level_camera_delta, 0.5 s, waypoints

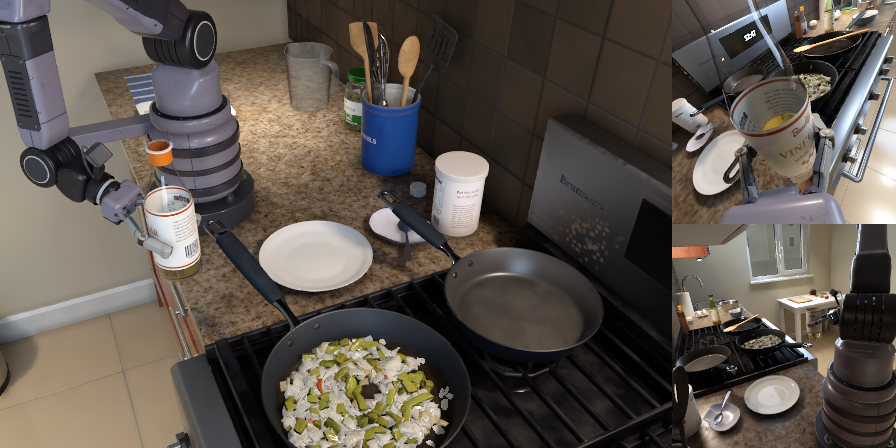R -212 507 695, 87 37 -33, -37 3 -93, 59. Camera 714, 0 58 82, 100 0 0

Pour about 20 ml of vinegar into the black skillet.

R584472475535505514490
